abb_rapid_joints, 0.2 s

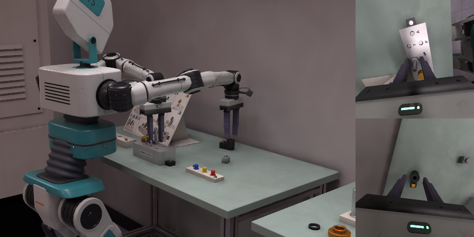R joints 97 17 -115 28 -67 86 -87, 648 -290 893, 0 0 -100, -99 -10 0, 58. L joints 104 -11 -98 89 104 -80 -6, 326 -133 899, 0 0 -100, -97 23 0, 37. Torso joints 312. Base. Camera -1121 -1632 1462, 71 67 -22, 69 -73 0
T_ROB_R: MoveAbsJ [97.3,17.1,-115.1,28.2,-66.6,85.9,-87.2], vmax, fine, tool0;
T_ROB_R: g_MoveTo 58.1;
T_ROB_L: MoveAbsJ [103.6,-10.7,-97.9,88.5,103.7,-80.1,-6.4], vmax, fine, tool0;
T_ROB_L: g_MoveTo 37.3;
Set_torso [312.0];
Set_base [0.0,0.0,0.0];

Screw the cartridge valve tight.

T_ROB_R: MoveAbsJ [97.4,17.1,-115.1,28.2,-66.6,86.0,-87.2], vmax, fine, tool0;
T_ROB_L: MoveAbsJ [105.9,-10.9,-99.8,88.5,106.2,-78.1,21.4], vmax, fine, tool0;
Set_torso [310.8];
Set_base [-0.1,0.1,0.0];
